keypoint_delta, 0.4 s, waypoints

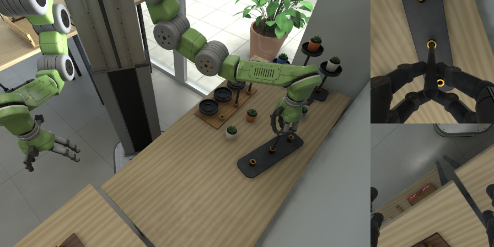R -459 689 396, 0 100 0, 97 0 23, 126, tips 18 -74 147, 18 74 147, -18 74 147, -18 -74 147. L 348 733 543, 0 100 0, 31 0 -95, 7, tips 18 10 147, 18 -13 147, -18 -6 145, -18 6 145. Base. Camera 930, -2 79 62, 100 2 0

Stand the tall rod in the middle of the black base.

R499500500501500501501500501 L501508500496500506500500494t500488495i500518492m500512494r500488494 B500500500
